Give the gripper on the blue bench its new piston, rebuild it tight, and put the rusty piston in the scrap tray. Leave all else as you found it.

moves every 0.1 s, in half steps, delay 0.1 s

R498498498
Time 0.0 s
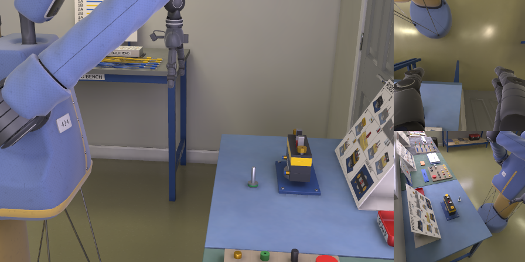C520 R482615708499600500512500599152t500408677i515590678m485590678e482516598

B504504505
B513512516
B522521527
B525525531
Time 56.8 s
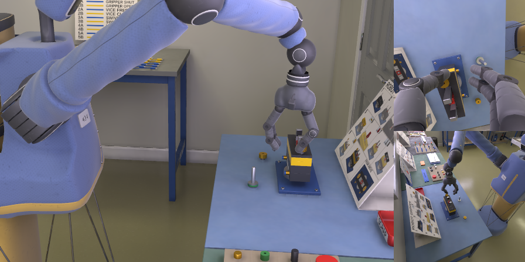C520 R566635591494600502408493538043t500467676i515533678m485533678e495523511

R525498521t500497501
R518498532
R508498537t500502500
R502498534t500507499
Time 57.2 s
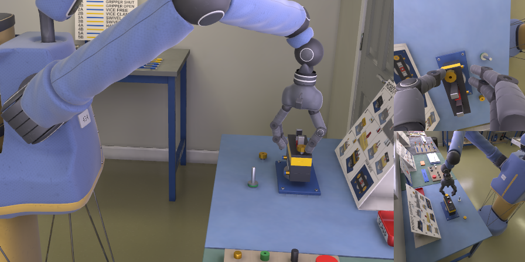C520 R570635594493600502408493538053t500458678i515533678m485533678e498523515

R504496532t500510498
R511496525t500503498i500497500m500496500
R519500490497500492500t500500499i500496500e502500502
R523504455494504487500i500496500m500495500e489500477
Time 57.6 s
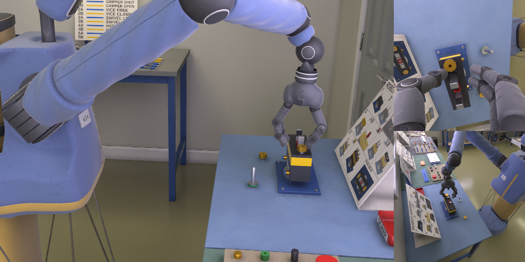C520 R573635599494600502407494537047t500461676i515532678m485531678e501524520

R515500458497522490500i500496500m500495500e491506473
R504500483500538496500i500496500m500496500
R500498502500528498500i500496500m500497500
R498498504498512500500t500503500i500499500m500499500
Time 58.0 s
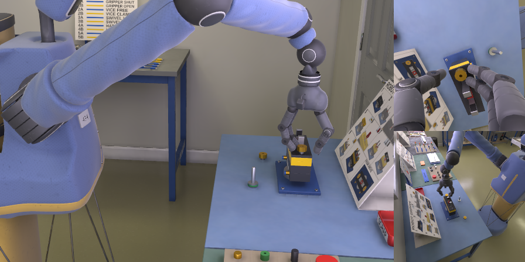C520 R576636592500600501415499553045t500459676i515527678m485526678e499524516

Rt500511498i500495498m500494498
Rt500507500i500497500m500498500
Rt500511501i500498501
Rt500500501i500502501
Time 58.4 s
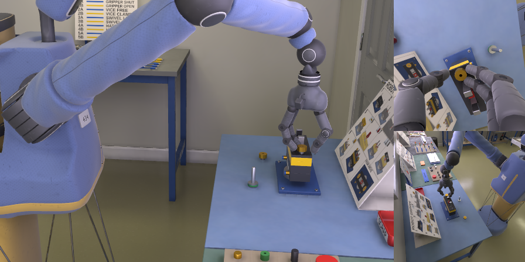C520 R576636592499600500416500555033t500467676i515523677m485522677e499524516

Rt500508498i500494499m500493499
Rt500505500i500499500m500500501
Rt500509498i500495499m500495499
Rt500515495i500490497m500489496
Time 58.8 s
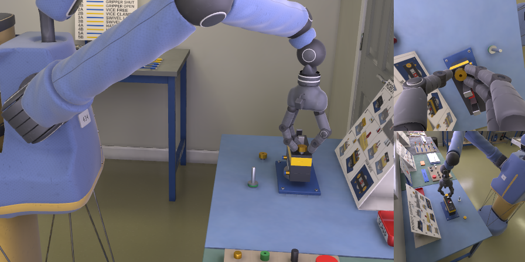C520 R576636592499600500416500555024t500475676i515521677m485522678e499524516

Rt500500501i500502501m500502500
Rt500498502i500501501m500499500
Rt500505499i500496499m500493498
R498498502500492500500t500512495i500490496m500488496
R498498502500458500500t500514494i500488495m500487495
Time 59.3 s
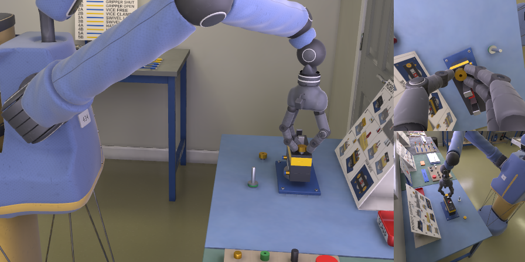C520 R576636592499600500416500555019t500478676i515520678m485521678e499524516

R498496504500420498500t500514494i500488496m500486495e493482513
R498496504500402498500t500515494i500488496m500485495
R498496504500398500500t500517493i500487495m500484494e488474519
R498496504500398500500t500518492i500487495m500484494
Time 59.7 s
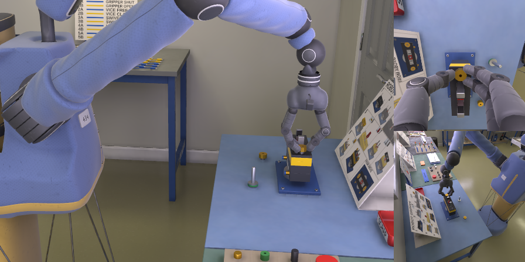C520 R576636593500600500400500500015t500480675i515517677m485518677e497519520

R496496504500398498500t500520492i500485495m500483494
R496496504500412498500t500511496i500492497m500490497
R496496502500440500500t500501500i500499500m500499500e502502500
R498496502500486500500t500499500i500501500m500501500e518532478
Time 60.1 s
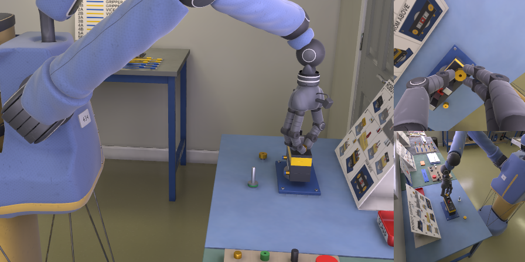C520 R576636593500600500423500437016t500480675i515517677m485518677e495516522

R500496500500546500500t500498500i500503500m500503500
R500498500500574500500t500499499
R498498502500550500500
R496496502500518500500m500499499
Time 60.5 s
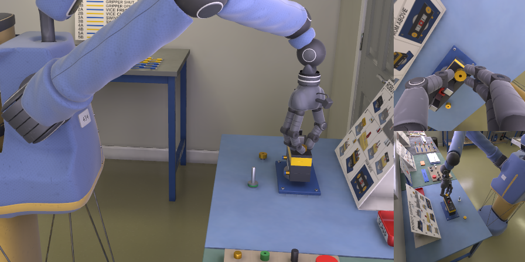C520 R576636593500600500407500462021t500477675i515520677m485522678e498522517

hold
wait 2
R498498502
R498498504
hold
